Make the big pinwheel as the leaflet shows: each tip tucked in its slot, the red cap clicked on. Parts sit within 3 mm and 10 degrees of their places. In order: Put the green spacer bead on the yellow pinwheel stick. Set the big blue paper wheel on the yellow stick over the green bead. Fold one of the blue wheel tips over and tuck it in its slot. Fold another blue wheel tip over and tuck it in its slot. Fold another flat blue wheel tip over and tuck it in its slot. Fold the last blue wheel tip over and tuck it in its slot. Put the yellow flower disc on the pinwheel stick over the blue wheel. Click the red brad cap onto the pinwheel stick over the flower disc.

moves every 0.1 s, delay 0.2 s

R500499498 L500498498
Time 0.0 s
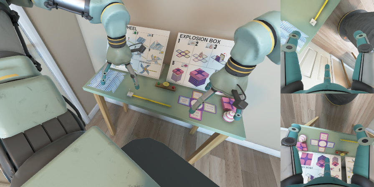C549 R561592312500600500423500564142t500418647i571541647m429541647e605534257 L478592346500600500577500436142t500582647i571459647m429459647e413511329

hold
L498498499500499500500
L496498501500498500500
L494498502501496499500
L491498503501494499500
L489498504501492498500
L486499505500491498500
L484499506500489497500e485508493
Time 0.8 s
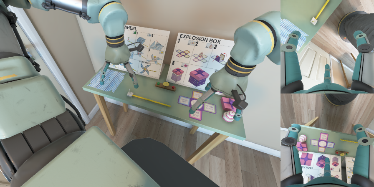C549 R561592312500600500423500564142t500418647i571541647m429541647e605534257 L476591347501600500579500439142t500582647i571459647m429459647e411512328

L482500506500488497500
L482501506500486497500
L481503505499485496500
L481505505498485496500
L482508505497484495500
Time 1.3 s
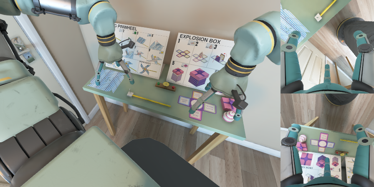C549 R561592312500600500423500564142t500418647i571541647m429541647e605535257 L469592350505600500589496455142t500582647i571459647m429459647e401518324

L484510504497484495500e482527495
L486512502496484495500e482531496
L490514501495485495500e484534498
L494517500494486495500e488536501
L498519500494487495500e491538503
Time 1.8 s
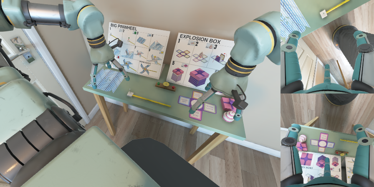C549 R561592312500600500423500564142t500418647i571541647m429541647e605535257 L463596352512599498596488474142t500582647i571459647m429459647e394527321

L503520499493488495500e495539506
L508519498493489495500e499541509
L513519497493490496500e503541512
L519518497493491496500e507540516
L523518497493493497500
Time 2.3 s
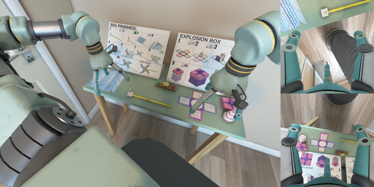C549 R561592312500600500423500564142t500418647i571541647m429541647e606534257 L463604353521597492598478495142t500582647i571459647m429459647e390541321

L527515498493495498500
Re498501502 L529513498494496500500e522530522
L531510498495497501500e526524525
L532507498497498502500e527516524
L533504498498499503500e531512525
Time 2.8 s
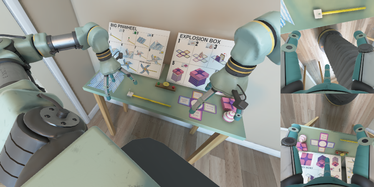C549 R561592312500600500423500564142t500418647i571541647m429541647e606535257 L472612352526595484596475507142t500582647i571459647m429459647e395556328

L532501499499500504500e531508524
L531498500500500505500e533502524
L529495502501500505500e532496522
L527493502503500506500e533492521
L524491503504500506500e533490519
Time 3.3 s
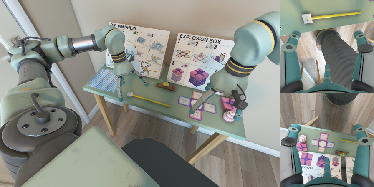C549 R561592312500600500423500564142t500418647i571541647m429541647e605535257 L486614352522596481597479510142t500582647i571459647m429459647e407561338

L521490503505500507500e530487517
L518488505505499507500e528484515
Re499500501 L516487505506499507500e527481513
L514487506506499507500e526481511
L511487506506499506500e521481508
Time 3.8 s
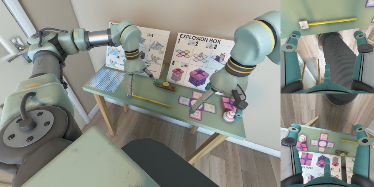C549 R561592312500600500423500564142t500418647i571541647m429541647e605535257 L496611354512598487599489510142t500582647i571459647m429459647e421555346

L509487506506498506500e520483507
L507488505506498505500e517483505
L506488505505498504500e515485504
L504490504504499504500e513486503
L503491503504499503500e510489502
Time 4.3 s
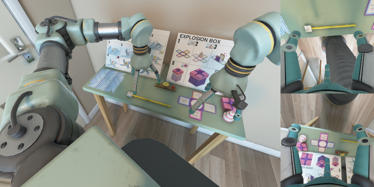C549 R561592312500600500423500564142t500418647i571541647m429541647e605535257 L500607358504600494599496511142t500582647i571459647m429459647e428549349

L502493501
L501495500502499501500
hold
L500498499
hold
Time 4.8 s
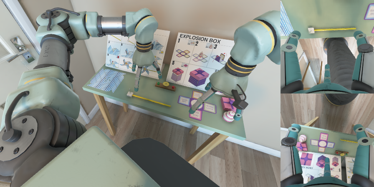C549 R561592312500600500423500564142t500418647i571541647m429541647e605534257 L501603359500600499599500512142t500582647i571459647m429459647e431544349

hold
hold
hold
L500497497
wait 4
B500502502
B500510507
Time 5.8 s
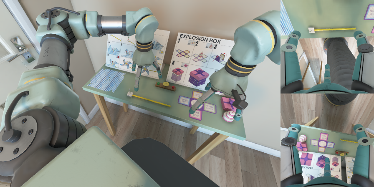C549 R561592312500600500423500564142t500418647i571541647m429541647e605534257 L501603359500600500599500513142t500582647i571459647m429459647e431544349

B501522515
B501534523
B501544530
B501552535
B501556538
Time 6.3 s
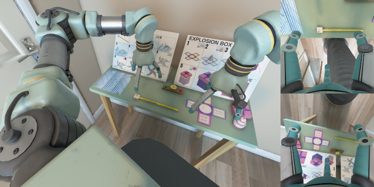C549 R560592313499600500423499564142t500418647i571541647m429541647e605534256 L500602360500600500599500513142t500582647i571459647m429459647e432544350

B501558540
R501498497 B500556539
B500552536
B501545531
B501536525
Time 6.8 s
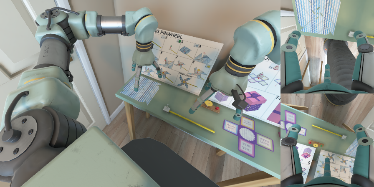C549 R561592311500600499423500564142t500418647i571541647m429541647e606534256 L501603359500600499599500513142t500582647i571459647m429459647e431544348

B501524517
B500512508
hold
hold
hold
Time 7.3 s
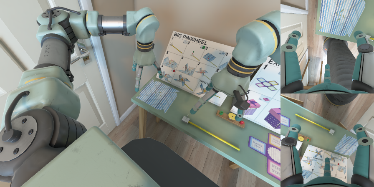C549 R562592311500600500423500564142t500418647i571541647m429541647e607534255 L502603358500600499599500513142t500582647i571459647m429459647e433543348

hold
hold
hold
hold
hold
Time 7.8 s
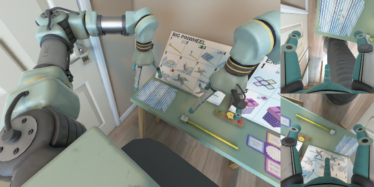C549 R561592312500600500423500564142t500418647i571541647m429541647e605534257 L501603359500600499599500513142t500582647i571459647m429459647e431544349

hold
hold
hold
hold
R511506505500493500500t500506500i495497500m505497500 L508505503500492500500
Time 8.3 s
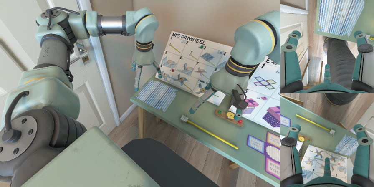C549 R561592312500600500423500564142t500418647i571541647m429541647e605534257 L501603359500600500599500513142t500582647i571459647m429459647e431544349

R524514512500485500500t500512500i490494500m510494500 L517513508500483500500
R540525521500476500500t500511500i490494500m510494500 L528522514500473500500
R550532527500470500500t500509499i491495499m509495499 L535528518500466500500
R556535531501466500500t500506500i491495500m509495500 L539533520500462500500
R557536532501464500500t500505500i490495500m510495500 L539536521501460500500
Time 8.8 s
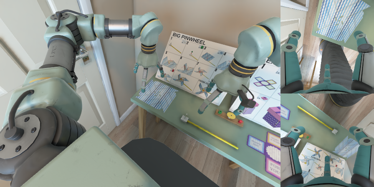C549 R569597317500600499413500549124t500430647i561535647m439535647e606536257 L507608363500600499594500533142t500582647i571459647m429459647e436546351

R556536532501463499500t500506500i490494500m510494500 L537543520501462500500
R555538531501464499500t500507500i490494500m510494500 L532548517501466500500
R551543528501467499500t500508500i490494500m510494500 L523547511501476500500
R545548524501471499500t500508500i490494500m510494500 L513539506501486500500
R531547516501480499500t500508500i490494500m510494500 L505524502
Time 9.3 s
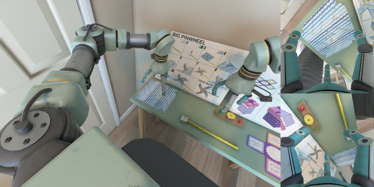C549 R593614331499600499400499500096t500439647i547527647m453527647e603545261 L522626372500600500564501577142t500582647i571459647m429459647e452556354

R516541508501488499500t500508500i490494500m510494500 L501511500
R506526502t500509500i489494500m511494500
R501512499t500510500i489494500m511494500
Rt500512500i489494500m511494500
Rt500512500i490494500m509494500
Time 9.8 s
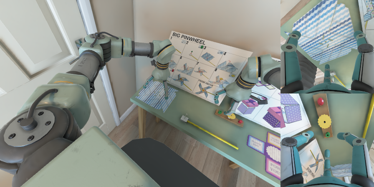C549 R603631337500600500403500477061t500454647i530518647m470518647e596559267 L524634373500600500558500582142t500582647i571459647m429459647e457563354

R499499498t500512500i495497500m505497500
Rt500512500i496498500m504498500
Rt500505500i496498499m504498499
Rt500511496i484491493m516491493 L500498498
R499500497500499500500t500506500i497498500m503498500 L500500498
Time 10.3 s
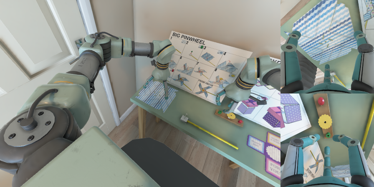C549 R603631337500600500403500477035t500471647i521512647m479512647e596559267 L524634373500600500558500582142t500582647i571459647m429459647e457563354

R499505497500498501500t500504500 L500505498
R498511497500497501500t500501502 L499510498
R498515497500496501500t500502499i499499499m502499499 L499515498
R497517497501496500500t500502500i501501500m499501500 L499517498
R498517497 L499519498
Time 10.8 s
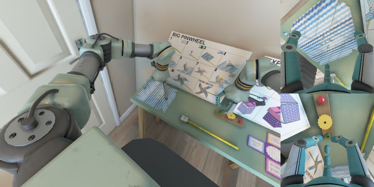C549 R603634337500600500403500475025t500477646i517510647m483510647e595560268 L524637373500600500558500582142t500582647i571459647m429459647e457564354

R499516497 L499517499
R499512497 L500513499
R500508498 L500508499
hold
R499501497
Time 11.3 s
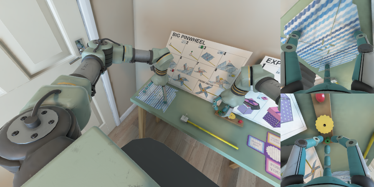C549 R603641337500600500404500472025t500479646i517510646m482510646e594565268 L524644373500600500558500582142t500582647i571459647m429459647e458568353

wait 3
Ri501500500
hold
R499497496
R499497495
hold
L499500498500500500500
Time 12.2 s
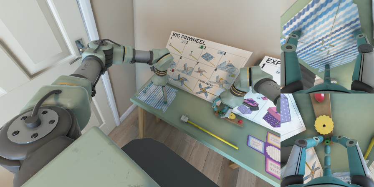C549 R602642337500600500404500472026t500479646i518510646m482510646e594566268 L524645373500600500558500582142t500582647i571459646m429459646e458569353

hold
Li499501500
hold
Li499501501m501501501
Le503508499
Le501517497
Li498501501e499525495
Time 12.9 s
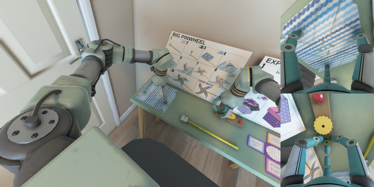C549 R602641337500600501404500472026t500479646i518510646m482510646e595565267 L524645373500600500558500582142t500582646i571459646m429459647e458569353

Le500528494
Lm500501500e502527494
Le503527493
Le504526493
Le504526492
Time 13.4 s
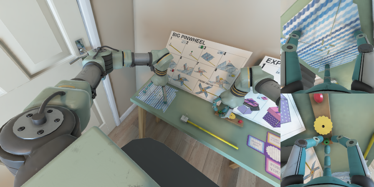C549 R602641337500600501404500472026t500479646i518510646m482510646e595565267 L524644373500600500558500582142t500582646i571459647m429459647e457579351

Lt500499501m501500500e506527491
Le507526491
Rt500504500i496498500m504498500 L498501496
L495501493t500499500
Rt500504500m504498500 L491501487i498500500
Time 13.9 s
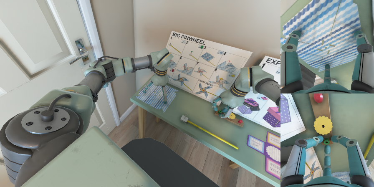C549 R602641337500600501404500472026t500479646i518510646m482510646e595565267 L524644373500600500558500582142t500582647i571459647m429459647e457588348

Rt500504500i496498500m504497500 L487501481
Rt500504500i496498500m504497500 L484501476
Rt500504500i496498500m504497500 L482500474
Rt500499500i496498500m500499500 L482500474
Rt500501500i500499500m501499500 L482500474
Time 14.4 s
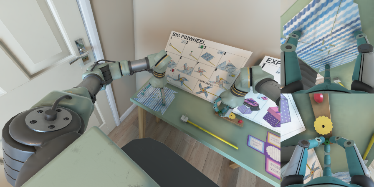C549 R602641337500600501404500472014t500484647i512507646m487507647e595565267 L520644367500600500558499582142t500582647i571460646m429459646e451590347

R500498497t500506497i494496496m507496496 L484501477i499499500
R500497498t500511495i490494494m513493493 L487501481i499499501m501499500
R500496498i489494494 L492501488
R499494498 L495500493i499499501
R499492497 L498495496
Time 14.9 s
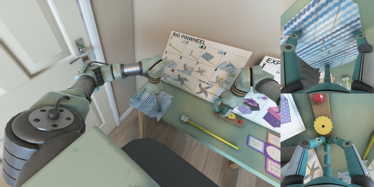C549 R603641337500600501404500472010t500486646i511507646m489506646e595565267 L513644358500600501558499582142t500582647i571459646m429459646e444591346

R500490497 L499486497t500499500m501500501
R500488497 L498480497502504496500
R500484498 L495479496507511489500i500500499
R496479497500500500500 L491482495512519481500t500501500
R488474496 L489484494516525476500i501500500m499500500
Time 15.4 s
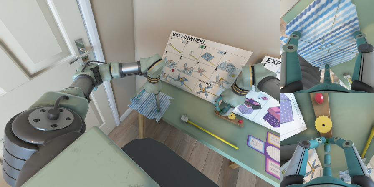C549 R602638336500600500404500472010t500486646i511507646m489506646e596563267 L513641357501600501558499581142t500581647i570458647m429459647e443589346

R478474493500502500500 L487485494519528473500
R467480491500503500500 L485486493520528472500
R462488490500504500500 L483487492519525473500i500501500
R462494491500503500500 L482489492517521475500
R465496492500503500500 L481492492516517477500
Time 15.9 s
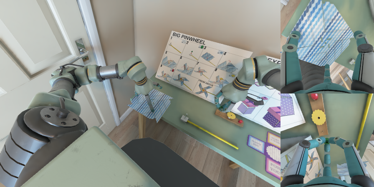C549 R597629335500600500404500473010t500486646i511507646m489506646e599556265 L509635356535592516575462553142t500582647i571458647m428459647e419588338

R470496493500503501500 L481495492514513480500
R478496494i491493494 L484497492510507485500
R487497496 L488499493505503490500
R492498497 L491500493503501494500
R494499497500501500500 L491501495502500495500
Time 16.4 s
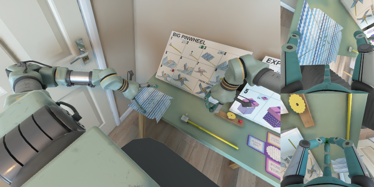C549 R582627332500600500402500478010t500486646i511506646m489506646e600554265 L502632354567570523567429523142t500582647i571459647m428459647e395572326

R493498497 L491501496503499495500
R493498497 L490501495502499495500
R493498497 L491501492502500496500
R493498497500501500500 L493501490501500495500e495496495
R493498497 L494501490501500495500e493504491
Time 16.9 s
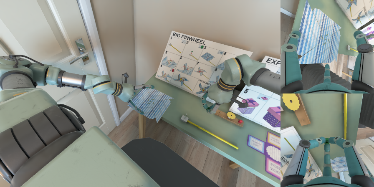C549 R580627332500600500402500479010t500486646i511506646m489506646e600554265 L499633352572565525561424521142t500582647i571459647m428459647e393567325

R493498497 L491501493501499495500e489509486
R493498497 L487501495502499496500e487509483
R493498497 L486501495502499496500e487511481
R493497497500501500500 L488500495503499496500
R493498497 L488500495503499496500
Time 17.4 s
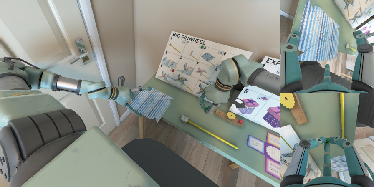C549 R577627331500600500402500480010t500486646i511506646m489506646e599554265 L496634350576559527556419520142t500582647i571459647m428459647e389568321

R485498496500502500500 L478505491504497491500
R474497494500502500500 L463510484506494485500
R464496492500503500500 L453517480508493478500
R460495490500504500500 L458523481511494473500e484551418
R460496490500504500500 L469529486513496470500e502554442
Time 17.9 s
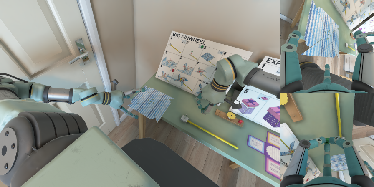C549 R571627330500600500402500481010t500486646i511506646m489506646e598554266 L488635347581550532546413518142t500582647i571459647m428459647e381576305

R467501492 L484530492513498470500e515552471
R475507495500502501500 L494527497512500474500e522548491
R485507497 L500518498508501483500e519533502
R492504497
L501501498502501497500
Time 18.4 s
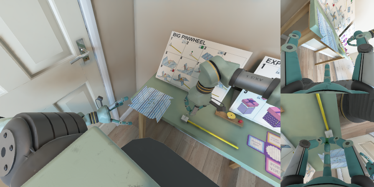C549 R557627328500600500401500486010t500486646i511506646m489506646e595554270 L477646343591509542508400504142t500582647i571459647m428459647e381598282

hold
hold
hold
hold
hold
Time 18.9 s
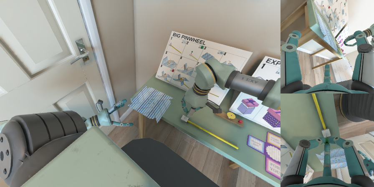C549 R555628327499600500401499486010t500486646i511506646m489506646e594555270 L477648343591500541500400500142t500582647i571459647m428459647e383602283

R501499500
hold
hold
hold
Lt500497500i498501500m503502500
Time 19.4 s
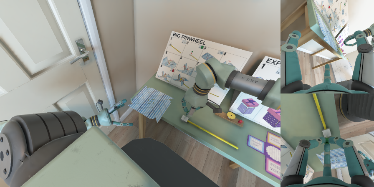C549 R555628328499600500401499486010t500486646i511506646m489506646e594555270 L477648343591500541500400500142t500582647i571459647m428459647e383602283

R500500500 L502499499t500489500i491505500m510506500
R499502501 L504498500t500488500i490506500m510506500
R499503501 L506498501t500490499i491505499m508505499e503501508
R499504500 L507498502t500493499i491505499m508505499e503500510
R500505500 L507499502t500494500i491505500m509505500e503500511
R500505499 L507499502t500495500i490506500m510505500e503501509
R500505499 L507499501t500494500i489506500m510506500e503501509
